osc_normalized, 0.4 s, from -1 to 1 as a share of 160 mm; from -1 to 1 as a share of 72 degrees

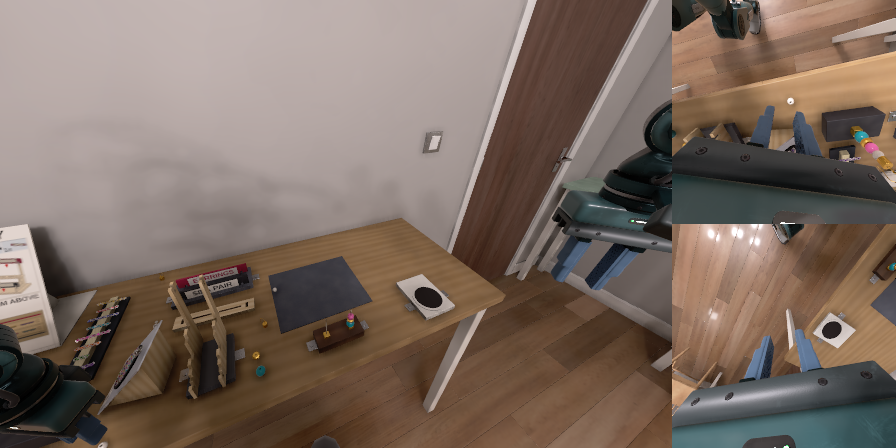R 350 -373 300, 1 0 -100, 42 91 1, 31. L 265 383 79, 1 0 -100, 9 100 0, 28. Base. Camera 119 -4 538, 86 -3 -52, -4 -100 0

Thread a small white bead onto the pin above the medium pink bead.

[0.000, 0.000, 0.000, 0.000, 0.000, 0.000, 0.42, -0.014, 0.067, -0.174, 0.000, -0.002, -0.003, 0.50, 0.000, 0.000, 0.000]
